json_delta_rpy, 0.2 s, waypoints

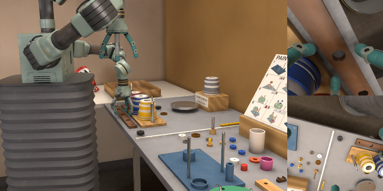R 342 -171 370, 0 0 -100, 0 100 0, 142, tips 0 -82 147, 71 41 147, -71 41 147. L 343 228 29, 0 0 -100, -96 -26 0, 70, tips 0 43 147, 37 -22 146, -37 -21 146. Base. Camera 400 -1418 473, 3 98 -21, 100 -4 -2

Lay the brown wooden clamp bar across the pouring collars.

{"right": {"position": {"x": -0.2, "y": 0.4, "z": 0.1}, "rotation": {"roll": 0.0, "pitch": -0.1, "yaw": 0.0}, "index": {"index_x": -0.1, "index_y": 0.0, "index_z": 0.0}}, "left": {"position": {"x": -2.8, "y": -1.0, "z": -11.5}, "rotation": {"roll": 0.0, "pitch": -0.1, "yaw": -0.5}, "thumb": {"thumb_x": 0.0, "thumb_y": -0.4, "thumb_z": 0.1}, "index": {"index_x": 0.4, "index_y": -0.3, "index_z": 0.0}, "middle": {"middle_x": -0.3, "middle_y": -0.1, "middle_z": 0.0}}, "base": {"forward": -0.1, "left": 0.1, "turn_left": 0.0}}
